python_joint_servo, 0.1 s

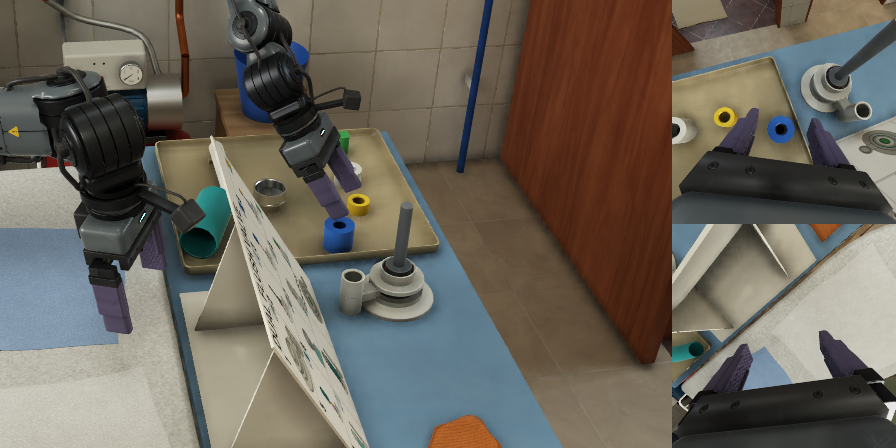R joints 15 -1 -35 92 58 -104 136, 463 -62 240, 6 13 -99, 37 -92 -10, 94. L joints 0 57 -49 92 2 -40 -95, 413 431 96, 54 21 -82, 36 -93 0, 69. Torso joints 686. Base. Camera 1155 -758 1030, -44 69 -58, 81 58 8
right.servo_j([0.258, -0.024, -0.607, 1.599, 1.017, -1.810, 2.380])
right.gripper.move(0.094)
left.servo_j([0.002, 0.997, -0.852, 1.602, 0.033, -0.698, -1.658])
left.gripper.move(0.069)
torso.move(0.686)
base.move(0.000, 0.000, 0.000)

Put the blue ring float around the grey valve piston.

right.servo_j([0.258, -0.024, -0.606, 1.598, 1.017, -1.809, 2.380])
left.servo_j([0.009, 0.976, -0.863, 1.571, 0.050, -0.686, -1.672])
